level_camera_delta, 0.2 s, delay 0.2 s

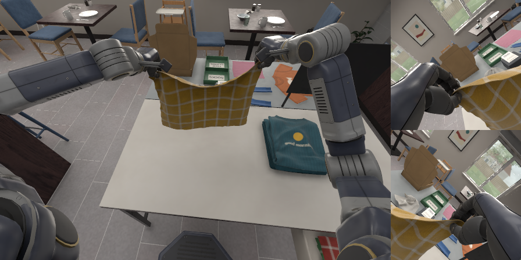R 223 307 522, 0 92 38, -17 -38 91, 0, tips 16 46 122, 22 56 125, 4 54 124, -13 51 121, -28 53 109. L -135 333 505, 5 93 37, -13 37 -92, 0, tips 17 -47 121, 22 -59 125, 4 -55 123, -12 -53 121, -28 -55 109. Base. Head 5 52. Camera 1584, 0 79 61, 100 0 0

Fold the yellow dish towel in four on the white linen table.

R497514498498498506500t502512494i499490496m500496498r500500500l500501500 L488488498501491500500t501490495i499511496m500502499r500500500l500500500 B500500500
